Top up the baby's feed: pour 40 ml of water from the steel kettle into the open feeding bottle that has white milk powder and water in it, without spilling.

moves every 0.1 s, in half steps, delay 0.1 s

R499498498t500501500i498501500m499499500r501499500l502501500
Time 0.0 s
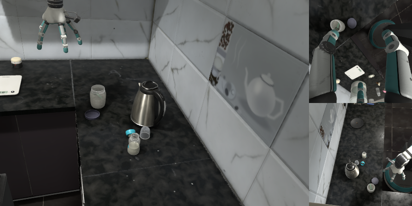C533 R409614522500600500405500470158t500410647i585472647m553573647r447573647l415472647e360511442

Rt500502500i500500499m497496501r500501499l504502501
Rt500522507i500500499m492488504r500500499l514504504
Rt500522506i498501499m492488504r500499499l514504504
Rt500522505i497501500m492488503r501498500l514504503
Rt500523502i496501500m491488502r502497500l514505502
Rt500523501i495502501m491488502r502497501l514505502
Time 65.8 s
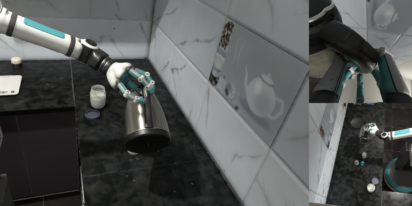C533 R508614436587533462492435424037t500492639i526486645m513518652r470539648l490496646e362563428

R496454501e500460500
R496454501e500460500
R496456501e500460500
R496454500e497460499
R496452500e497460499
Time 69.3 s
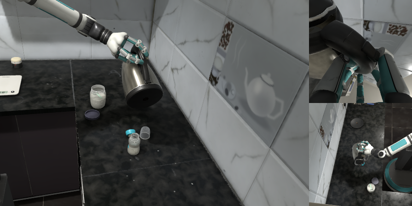C533 R501611500592536486514435425036t500493639i527487645m513517652r470539648l490497646e376542448

R489536573498486501500
R489538573499486503500
R488540571501486502500
R487540569500488500500
R488542566500490500500
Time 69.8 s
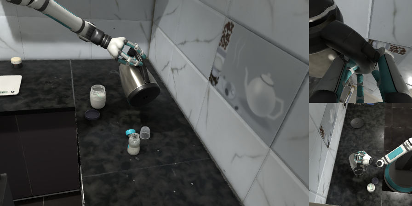C533 R498624522593538498525436427036t500493639i526487645m513517652r470539648l490497646e381548458

R488546566500490500500
R488548564500492500500
R490548564500494500500
R490550559500496500500
R491548550
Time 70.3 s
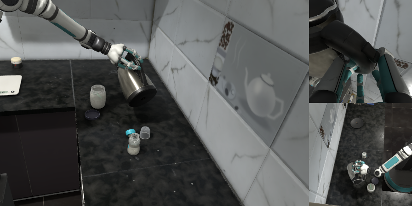C533 R496639541592539505531436430036t500493639i526487645m513517652r470539648l490497646e386558471

R492544541
R493536533
R494528524m497496498
R495518515t500511490
R495512508
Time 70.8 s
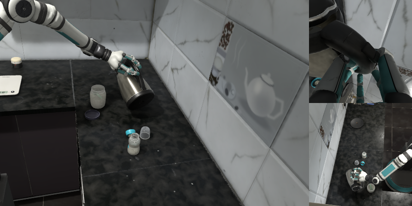C533 R495652553592539506531436430036t500493639i526487645m513517652r470539648l490497646e389569481

R497502503
R497496497t500511490
hold
R497492497
R497494499
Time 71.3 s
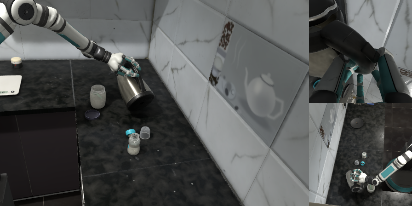C533 R495655555592539506531436430036t500492638i526487645m512516651r470539648l491497646e390571482

R497502497
R497510497
R497512497
R497508497
R497504497
